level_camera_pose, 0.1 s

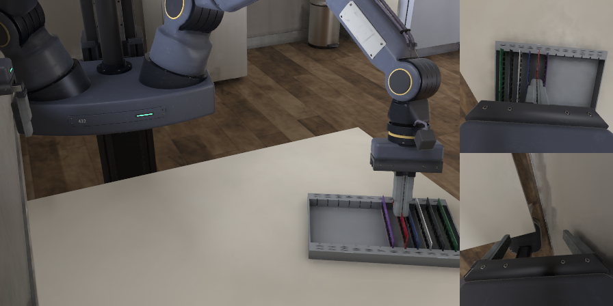R -414 405 785, 0 100 0, -98 0 -20, 110. L 285 548 741, -2 96 -26, -99 1 12, 0. Camera 598, -1 50 87, 100 2 0
R397601446500600500402500480110 L571637435498596474401501512000

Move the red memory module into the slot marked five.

L571639435498596474401501512000
